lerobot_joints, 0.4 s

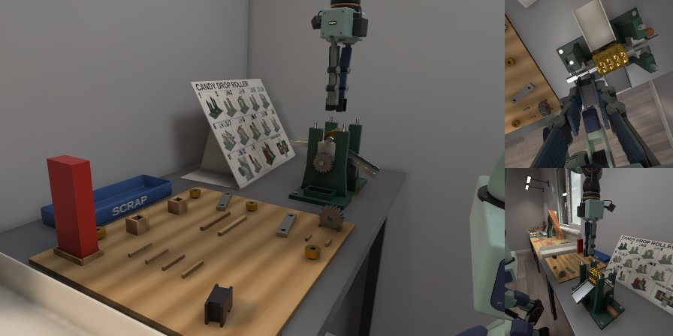R joints 22 17 -20 98 6 68 -32, 394 -284 250, -1 1 -100, -19 -98 -1, 22. Torso joints 326. Base. Camera 150 548 312, 47 -84 -28, -87 -49 3
{"j1.pos": 21.9, "j2.pos": 16.6, "j3.pos": -19.7, "j4.pos": 97.7, "j5.pos": 6.3, "j6.pos": 67.5, "j7.pos": -32.4, "grip.pos": 16, "t1.pos": 326.2, "forward.pos": 0.0, "left.pos": 0.0, "turn_left.pos": 0.0}

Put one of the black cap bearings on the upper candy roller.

{"j1.pos": 30.7, "j2.pos": 25.3, "j3.pos": -19.5, "j4.pos": 83.9, "j5.pos": 8.5, "j6.pos": 73.0, "j7.pos": -48.3, "grip.pos": 9, "t1.pos": 326.2, "forward.pos": -0.1, "left.pos": -0.1, "turn_left.pos": 0.0}
